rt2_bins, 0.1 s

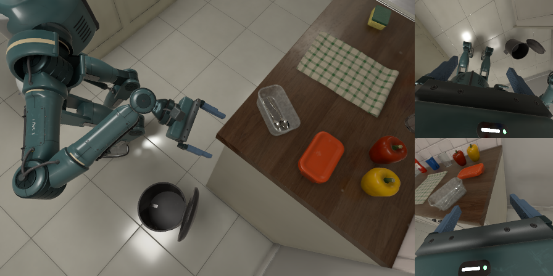R 464 -492 1000, 81 -43 -39, -51 -86 -11, 110. L 351 -29 1201, 0 0 -100, 0 -100 0, 110. Camera 349 -708 1595, 15 33 -93, 97 -21 8

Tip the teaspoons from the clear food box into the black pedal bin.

0 144 136 136 131 130 115 0 128 128 128 128 128 128 0
